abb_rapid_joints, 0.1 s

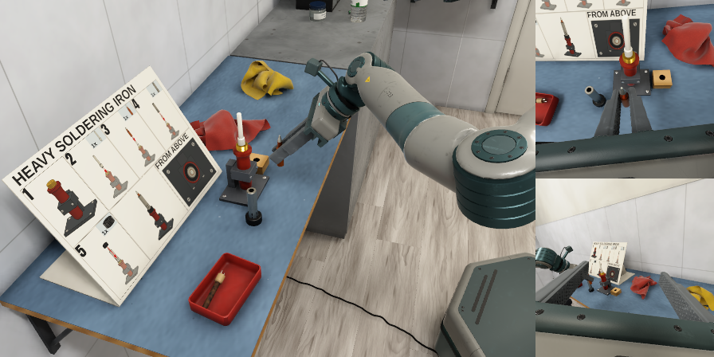R joints 54 45 -65 130 16 -30 -111, 601 -2 332, 60 80 -7, 75 -59 -29, 128. L joints 54 66 -67 114 34 -71 -106, 666 468 130, 63 23 -74, 36 -93 1, 15. Torso joints 762. Camera 225 1134 721, 45 -63 -64, -83 -55 -4
T_ROB_R: MoveAbsJ [54.5,45.2,-64.9,130.4,15.5,-29.9,-110.7], vmax, fine, tool0;
T_ROB_R: g_MoveTo 128.0;
T_ROB_L: MoveAbsJ [54.5,66.4,-66.5,113.5,33.6,-71.1,-106.1], vmax, fine, tool0;
T_ROB_L: g_MoveTo 14.9;
Set_torso [762.0];

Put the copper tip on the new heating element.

T_ROB_L: MoveAbsJ [60.7,67.7,-63.7,116.3,40.8,-77.2,-110.0], vmax, fine, tool0;
T_ROB_L: g_MoveTo 11.0;
